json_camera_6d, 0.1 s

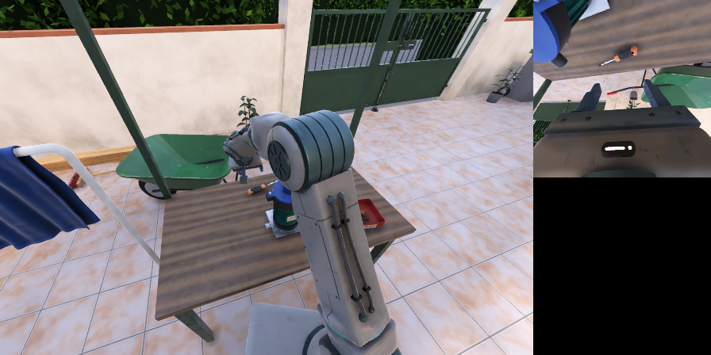R -65 -30 799, 10 31 95, -98 17 5, 78. Base. Head 7 42. Camera 750, 0 -74 -67
{"arm": {"position": [-0.065, -0.030, 0.799], "rotation": [0.144, 0.937, -0.319, -0.984, 0.169, 0.052], "gripper": 0.078}, "base": [0.000, 0.000, 0.000], "head": [0.119, 0.738]}

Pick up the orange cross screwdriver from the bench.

{"arm": {"position": [-0.084, -0.025, 0.826], "rotation": [0.582, 0.719, -0.380, -0.778, 0.628, -0.005], "gripper": 0.078}, "base": [0.000, 0.000, -0.001], "head": [0.116, 0.738]}
